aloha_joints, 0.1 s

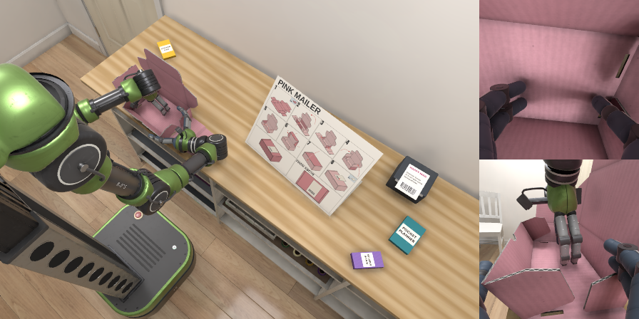R joints -3 7 59 70 -108 -37, 442 30 66, 21 98 -5, 96 -19 22, 126, tips 0 -88 138, 12 62 146, -12 69 146. L joints -20 1 93 -40 -98 -70, 484 151 20, 19 -2 -98, 0 100 -2, 80, tips 0 49 145, 12 -48 146, -12 -47 147. Torso joints 728. Base. Camera 57 -640 1117, 36 30 -88, 64 -77 0
[-0.355, 0.015, 1.622, -0.695, -1.704, -1.218, 0.63, 0.000, 0.049, 0.145, 0.012, -0.048, 0.146, -0.012, -0.047, 0.147, -0.051, 0.127, 1.037, 1.216, -1.880, -0.642, 1.00, 0.000, -0.088, 0.138, 0.012, 0.062, 0.146, -0.012, 0.069, 0.146, 0.728, 0.000, 0.000, 0.000]

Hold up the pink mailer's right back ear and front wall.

[-0.347, 0.011, 1.596, -0.680, -1.674, -1.211, 0.62, 0.000, 0.048, 0.146, 0.012, -0.047, 0.147, -0.012, -0.048, 0.147, -0.048, 0.143, 1.016, 1.220, -1.889, -0.621, 0.92, 0.000, -0.076, 0.144, 0.012, 0.053, 0.149, -0.012, 0.058, 0.149, 0.726, 0.000, 0.000, 0.000]
